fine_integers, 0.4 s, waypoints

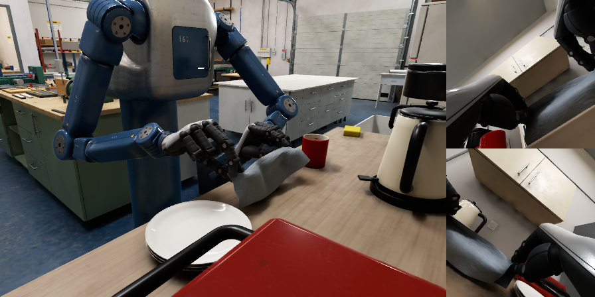R 619 -295 92, 86 -2 -50, 50 -1 86, 0, tips 23 52 178, 35 70 178, 12 71 178, -15 61 79, -31 60 72. L 621 -57 86, 100 -1 0, 0 1 -100, 0, tips 29 -60 177, 33 -81 177, 11 -68 177, -14 -61 80, -31 -59 73. Camera 989 -747 344, -62 71 -32, 75 66 0
61931,-29470,9173,16005,15658,9041,0,2295,5154,17799,3528,7027,17812,1179,7070,17798,-1458,6093,7945,-3127,5960,7200,62132,-5741,8640,-11942,12209,-12139,0,2907,-5971,17723,3276,-8148,17702,1087,-6834,17743,-1415,-6094,7971,-3090,-5897,7256

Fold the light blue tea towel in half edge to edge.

61138,-29433,8751,15909,15597,9076,0,2501,8954,16202,2923,5478,17085,695,5564,16902,-1492,6135,7917,-3065,5956,7204,61326,-5696,8317,-11949,12200,-12148,15,2595,-9364,16237,3045,-6816,17198,665,-5404,16960,-1436,-6135,7939,-3033,-5892,7258
